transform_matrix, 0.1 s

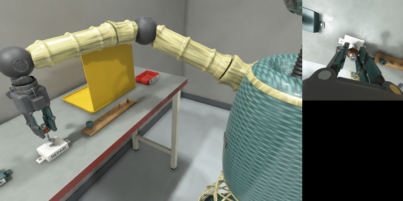R 806 143 110, 0 0 -100, -35 -94 0, 29. Base. Camera 334 537 502, 21 -83 -52, -98 -22 -4
matrix: 0.938 -0.347 -0.001 0.806 -0.347 -0.938 -0.004 0.143 0.001 0.004 -1.000 0.110; gripper: 0.029
base: 0.000 0.000 0.000

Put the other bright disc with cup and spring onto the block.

matrix: 0.938 -0.347 0.001 0.806 -0.347 -0.938 -0.004 0.143 0.002 0.003 -1.000 0.108; gripper: 0.012
